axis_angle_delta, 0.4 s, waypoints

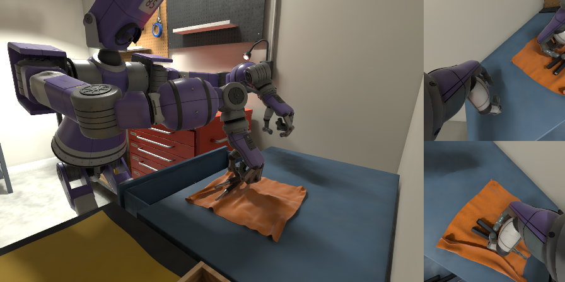R 562 95 882, -34 -4 -94, 93 10 -34, 2, tips 20 33 107, 19 54 109, 6 45 63, -10 43 56. L 559 306 963, 0 0 -100, -99 14 0, 15, tips 17 -25 106, 17 -68 108, 7 -44 75, -10 -40 66. Base. Camera 865 -380 1156, -62 73 -28, 76 65 1

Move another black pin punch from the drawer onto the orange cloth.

right position: 0.7 0.2 -1.2; rotation: 0.00 0.01 1.00 8.4; gripper: 0.0; thumb: -0.2 0.5 -0.4; index: 0.2 -1.0 -0.6; middle: 0.0 0.0 0.0; ring: 0.0 -0.1 0.1
left position: 0.0 0.0 0.0; gripper: 1.6; thumb: 0.0 0.0 0.0; index: 0.0 0.0 0.0; middle: 0.0 0.0 0.0; ring: 0.0 0.0 0.0
base: 0.0 0.0 0.0
